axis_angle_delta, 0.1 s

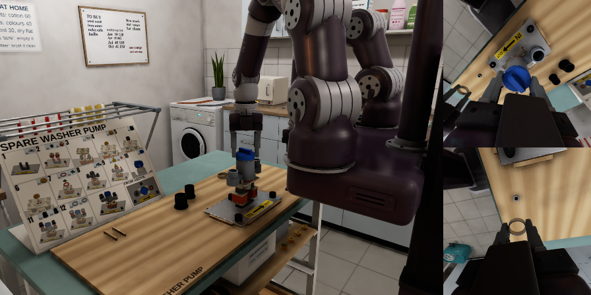R 308 -238 100, -1 0 -100, 100 0 -1, 37. L 363 -5 190, -1 0 -100, 79 62 0, 57. Base. Camera -159 744 482, 61 -74 -29, -77 -63 -1

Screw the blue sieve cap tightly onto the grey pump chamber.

right position: 0.0 0.0 0.0; gripper: 2.4
left position: 0.0 0.0 -0.1; rotation: 0.00 -0.01 -1.00 21.4; gripper: 5.4
base: 0.0 0.0 0.0
